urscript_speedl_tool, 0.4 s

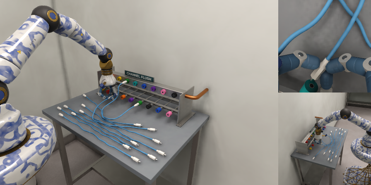R -170 471 971, 2 100 2, -77 0 63, 8, tips 0 -16 133, 7 6 131, -8 8 131. Base. Camera 511, 0 41 91, 100 0 0

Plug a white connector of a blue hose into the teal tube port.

speedl(in_tool([-0.004, 0.003, -0.001, -0.01, -0.01, 0.00]), a=5)
rq_move(255)
set_thumb([0.000, 0.000, 0.000])
set_index([0.000, 0.000, 0.000])
set_middle([0.003, -0.001, -0.002])
set_base([0.000, 0.000, 0.000])
